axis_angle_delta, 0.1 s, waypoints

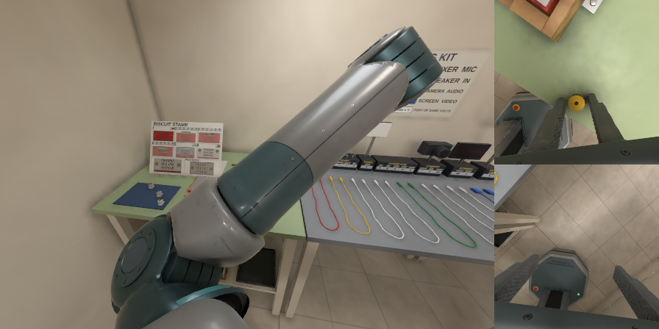R 514 -96 257, 0 0 -100, 0 -100 0, 128. L 351 442 15, 0 0 -100, 100 8 0, 40. Base. Head 60 31. Camera 101 78 532, 43 74 -51, 86 -50 0

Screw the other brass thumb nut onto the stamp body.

right position: 0.0 0.0 0.0; rotation: 0.23 -0.97 0.06 0.1
left position: 0.0 0.0 0.1
head: -0.6 0.2
